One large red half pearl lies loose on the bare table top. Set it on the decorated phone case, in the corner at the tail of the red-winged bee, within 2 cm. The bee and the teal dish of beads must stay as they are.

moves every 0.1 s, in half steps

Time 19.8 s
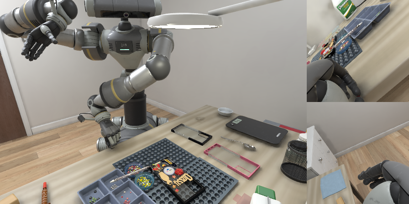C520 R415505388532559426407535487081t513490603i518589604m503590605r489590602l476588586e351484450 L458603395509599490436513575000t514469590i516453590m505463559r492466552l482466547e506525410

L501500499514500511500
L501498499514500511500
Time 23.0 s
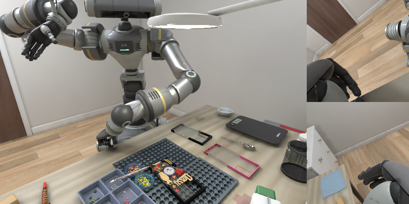C520 R415505388532559426407535487081t513490603i518589604m503590605r489590602l476588586e351485450 L458603395500600500585500447000t514469590i516453591m505463558r492465551l482466546e538542419

L500502500
hold
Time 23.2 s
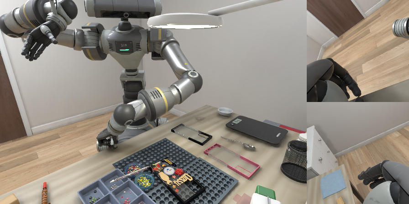C520 R415505387533559426407535487081t513490603i518589604m503590605r489590602l476588586e351485450 L458603395500600500587500451000t514469590i515453591m505463558r492465551l482466546e541542420

L500502500500500500500
hold
hold
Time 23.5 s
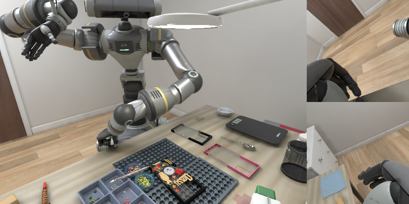C520 R415505388532559426407535487081t513490603i518589604m503590605r489590602l476588586e351485450 L458603395500600500587500451000t514469590i515453591m505463558r492465551l482466546e541542420

L500502500497500497500
L499504501494500491500
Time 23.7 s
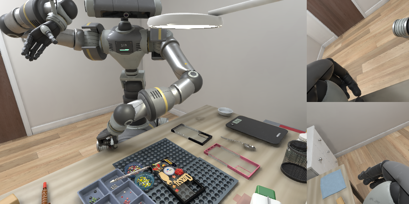C520 R415505388532559426407535487081t513490603i518589604m503590605r489590602l476588586e351485450 L458603395501600500587499451000t514469590i515453591m505463558r492465551l482466546e541542420

L499504501490500484500
L497506503488500479500
